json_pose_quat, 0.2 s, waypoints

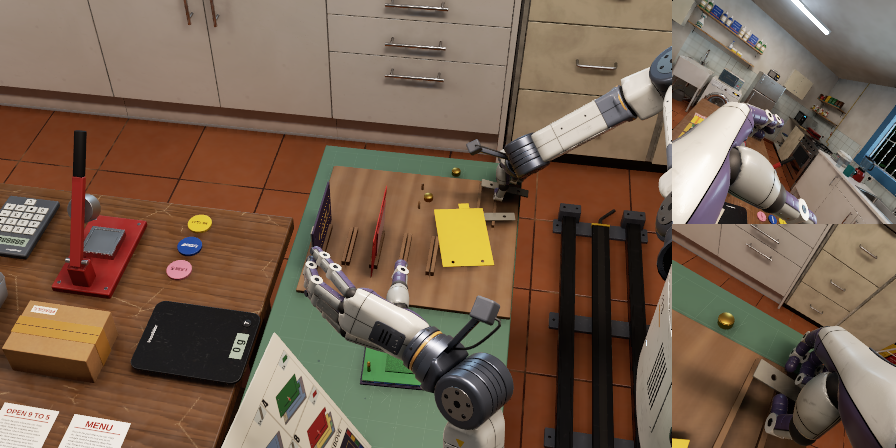R 362 -664 12, 16 0 -99, -1 -100 0, 16, tips 17 25 106, 17 69 108, 6 43 74, -10 40 66, -22 39 60. L 531 30 487, 38 -92 -11, -88 -33 -34, 96, tips 15 12 123, 21 -106 124, 4 -106 125, -13 -107 122, -28 -104 102. Base. Camera 378 761 1304, 17 -69 -71, -98 -20 -4
{"right": {"position": [0.362, -0.664, 0.012], "rotation": [0.001, -0.997, 0.006, -0.083], "gripper": 0.016, "thumb": [0.017, 0.025, 0.106], "index": [0.017, 0.069, 0.108], "middle": [0.006, 0.043, 0.074], "ring": [-0.010, 0.040, 0.066], "little": [-0.022, 0.039, 0.060]}, "left": {"position": [0.531, 0.030, 0.487], "rotation": [0.267, 0.537, -0.514, 0.613], "gripper": 0.096, "thumb": [0.015, 0.012, 0.123], "index": [0.021, -0.106, 0.124], "middle": [0.004, -0.106, 0.125], "ring": [-0.013, -0.107, 0.122], "little": [-0.028, -0.104, 0.102]}, "base": [0.000, 0.000, 0.000]}

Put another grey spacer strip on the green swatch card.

{"right": {"position": [0.362, -0.664, 0.010], "rotation": [0.000, -0.997, 0.006, -0.082], "gripper": 0.009, "thumb": [0.017, 0.029, 0.107], "index": [0.017, 0.064, 0.108], "little": [-0.021, 0.039, 0.060]}, "left": {"position": [0.532, 0.029, 0.487]}}
